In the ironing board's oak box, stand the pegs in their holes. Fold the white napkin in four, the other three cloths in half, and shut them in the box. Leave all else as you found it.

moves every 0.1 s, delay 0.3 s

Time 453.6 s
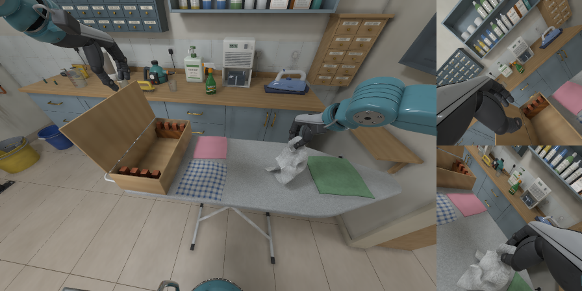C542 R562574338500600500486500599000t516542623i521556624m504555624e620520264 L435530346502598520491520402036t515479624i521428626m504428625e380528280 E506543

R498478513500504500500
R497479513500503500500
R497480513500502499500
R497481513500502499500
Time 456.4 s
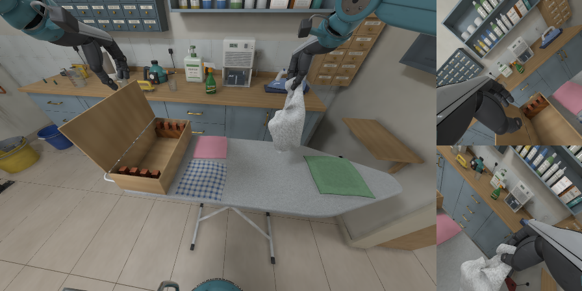C542 R556539362500600500501500600000t516542623i521556624m504555624e598504279 L435529346502598520491520402036t515479624i521428626m504428625e380528280 E506543

hold
hold
hold
hold
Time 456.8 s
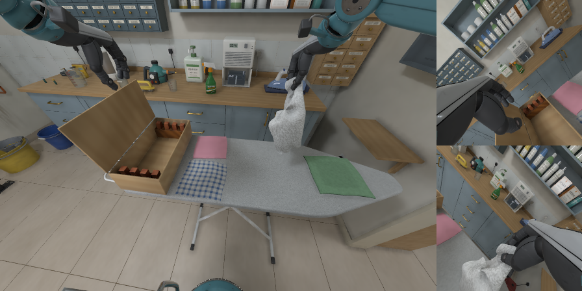C542 R556539362500600500501500600000t516542623i521556624m504555624e598504279 L435529346502598520491520402036t515479624i521428626m504428625e380528280 E506543

hold
hold
hold
hold
hold
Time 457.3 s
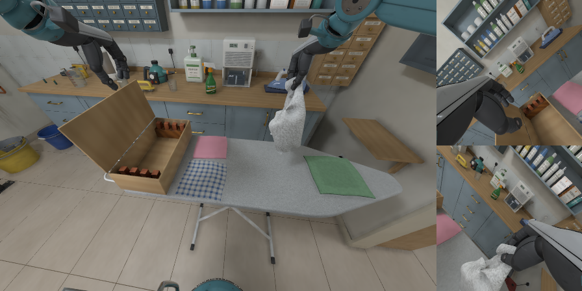C542 R556539362500600500501500600000t516542623i521556624m504555624e598504279 L435529346502598520491520402036t515479624i521428626m504428625e380528280 E506543

hold
hold
R500501502
R499504506
R499507511501500500500
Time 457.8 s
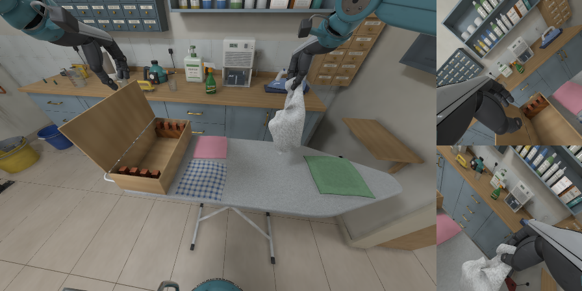C542 R556539362500600500501500600000t516542623i521556624m504555624e598504279 L435529346502598520491520402036t515479624i521428626m504428625e380528280 E506543

R498510515502500500500
R498512517503500500500
R498513518503500500500
R498512519503500500500
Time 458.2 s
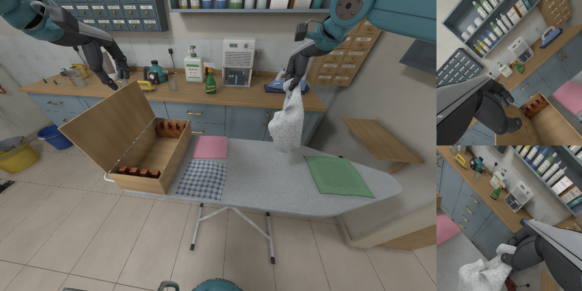C542 R556541366500600502501498600000t516542623i521556624m504555624e596506281 L435529346502598520491520402036t515479624i521428626m504428625e380528280 E506543

R499512519503500500500
R498512518503500500500
R498513516503500500500
R499514513
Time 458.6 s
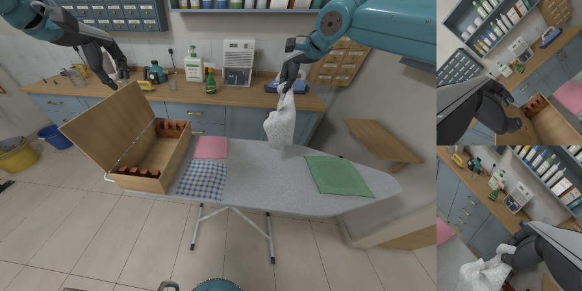C542 R555546373500600505501495600000t516542623i521556624m504555624e593509284 L435529346502598520491520402036t515479624i521428626m504428625e380528280 E506543

R499515509e495505504
R499517503501500500500
R498517498
R499518493
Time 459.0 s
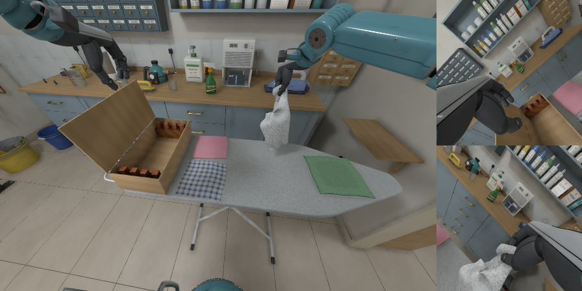C542 R555553380500600508501492600000t516542623i521556624m504555624e589513288 L435529346502598520491520402036t515479624i521428626m504428625e380528280 E506543

R499518489
R498519485
R498519483
R498518482
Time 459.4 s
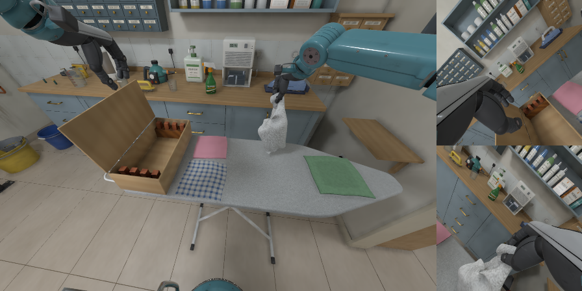C542 R554560378500600509501491600000t516542623i521556624m504555624e593515287 L435529346502598520491520402036t515479624i521428626m504428625e380528280 E506543

R499518482
R499518481499500500500e510500494
R498517481
R498515481499500500500
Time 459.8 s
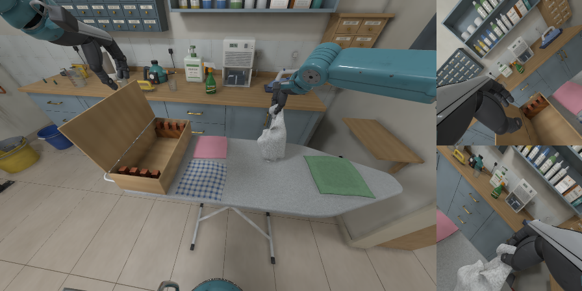C542 R553568370500600509501491600000t516542623i521556624m504555624e599517284 L435529346502598520491520402036t515479624i521428626m504428625e380528280 E506543

R499516481498500500500
R499516481498500500500
R499516481498500500500
R499515481
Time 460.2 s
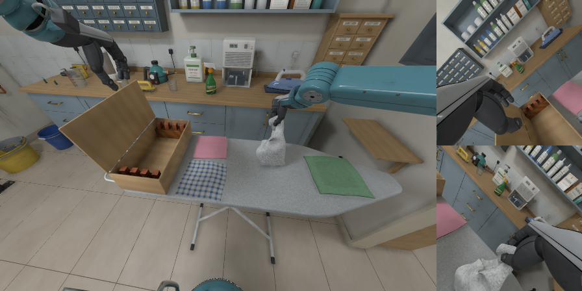C542 R553575363500600508501492600000t516542623i521556624m504555624e602517282 L435529346502598520491520402036t515479624i521428626m504428625e380528280 E506543

R499515481498500500500
R499516481e505501496
R499516481e505502496
R499515481499500500500
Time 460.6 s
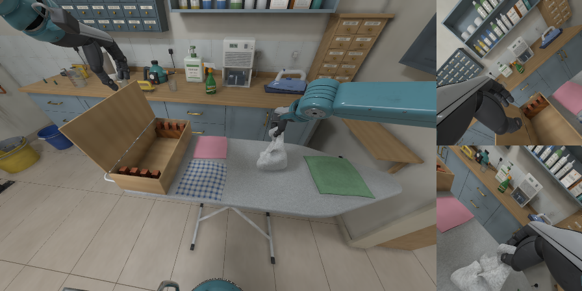C542 R552582354500600506501494600000t516542623i521556624m504555624e607520279 L435529346502598520491520402036t515479624i521428626m504428625e380528280 E506543

R498515481498500500500
R499515481498500500500
R499516481
R499516481498500500500
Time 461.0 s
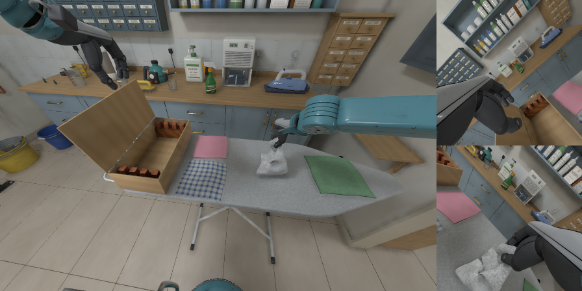C542 R552588345500600504501496600000t516542623i521556624m504555624e609521277 L435528346502598520491520402036t515479624i521428626m504428625e380528280 E506543

R499515481
R498515482499500500500
R498516481498500500500
R499516481e503505498
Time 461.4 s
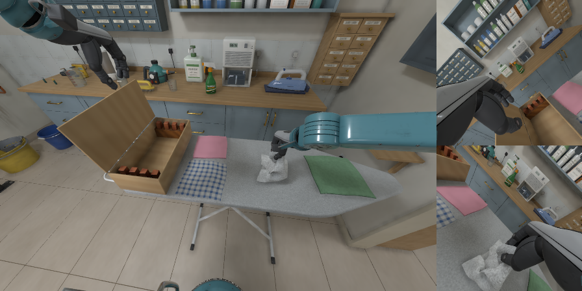C542 R551594338500600502501498600000t516542623i521556624m504555624e611523276 L435528346502598520491520402036t515479624i521428626m504428625e380528280 E506543

R499516481497500500500e503503498
R499515481496500500500
R499515481496500500500
R500516480495500500500
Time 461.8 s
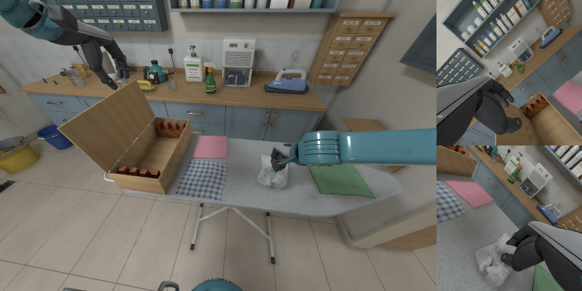C542 R551601330500600500501500600000t516542623i521556624m504555624e613527275 L435529346502598520491520402036t515479624i521428626m504428625e380528280 E506543

R500516480495500500500
R499515481495500500500
R499515482495500500500
R500514484495500500500
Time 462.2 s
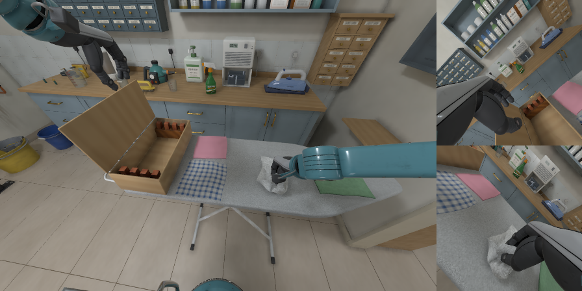C542 R550608321500600493501508600000t516542623i521556624m504555624e614531274 L435529346502598520491520402036t515479624i521428626m504428625e380528280 E506543

R500512486495500500500
R500510488496500500500e499502501
R500509489497500500500e499501501
R500508491497500500500
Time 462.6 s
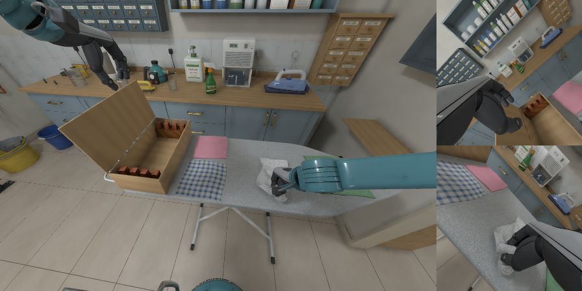C542 R550614313500599485501515599000t516542623i521556624m504555624e614534274 L435529346502598520491520402036t515479624i521428626m504428625e380528280 E506543

R500507492497500500500
R500505494497500500500
R500503496
R500502498
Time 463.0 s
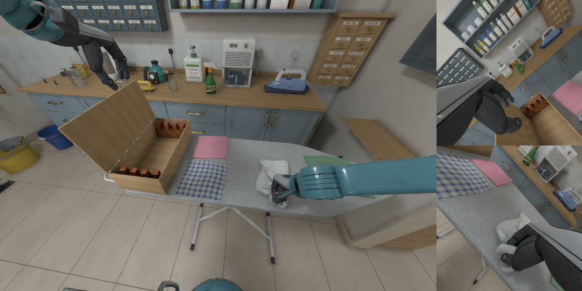C542 R550618309500598481501519598000t516542623i521556624m504555624e614534275 L435529346502598520491520402036t515479624i521428626m504428625e380528280 E506543

hold
R500500500
hold
hold
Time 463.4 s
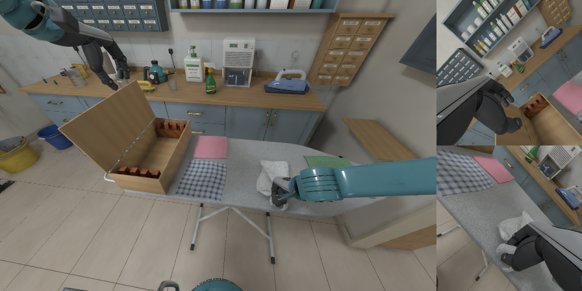C542 R550619308500598480501520598000t516542623i521556624m504555624e614535275 L435529346502598520491520402036t515479624i521428626m504428625e380528280 E506543

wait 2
Rt500506498i499496498m500501500
Rt499491501i500508500m500510501
Rt499481502i500516501m500516501
Rt499478502i500517501m500515501
Rt500486501i500510501
Ri500504500
